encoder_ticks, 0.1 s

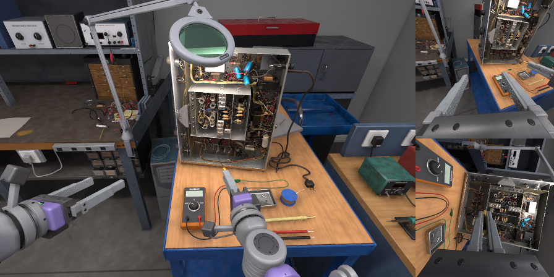R joints -16 -25 102 92 -7 -5, 457 -65 1110, 97 16 -17, 16 6 99, 7. L joints 35 -32 80 75 59 107, 379 222 1176, 85 -37 -37, -31 -93 21, 80. Torso joints 242. Camera 47 -2 1533, 81 -2 -58, -3 -100 0
1866,1766,3214,3092,1973,1988,7,2451,1684,2956,2901,2714,3270,80,242

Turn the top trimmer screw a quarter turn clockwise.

1812,1790,3163,3024,1861,1770,0,2451,1684,2956,2901,2714,3270,80,242
